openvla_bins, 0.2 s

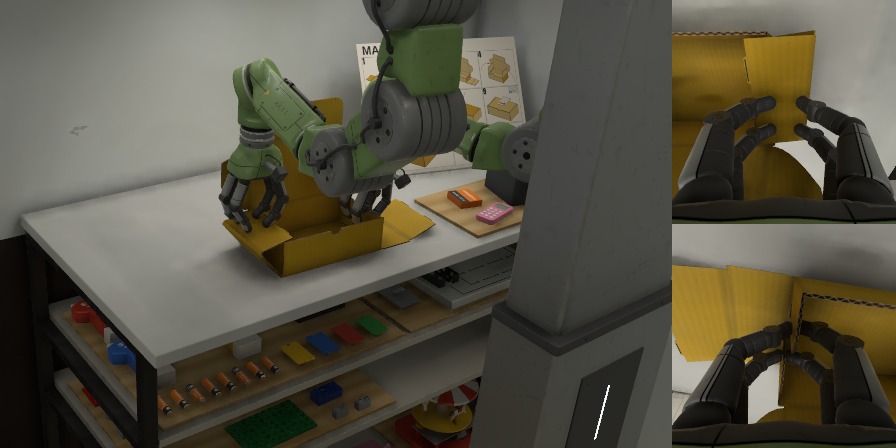R 53 -9 1772, -14 85 51, -71 28 -65, 0, tips 18 4 141, 18 17 144, -18 6 141, -18 -8 141. L -148 -9 1635, -8 88 46, -83 19 -52, 21, tips 18 20 146, 18 -17 144, -18 -16 144, -18 20 146. Base. Camera 826, 8 -89 -45

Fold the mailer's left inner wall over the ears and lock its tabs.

128 128 128 128 128 128 0 128 128 128 128 128 128 128 128 128 128 128 128 128 129 128 128 128 128 56 128 128 128 128 126 129 128 125 129 128 128 128 128 128 128
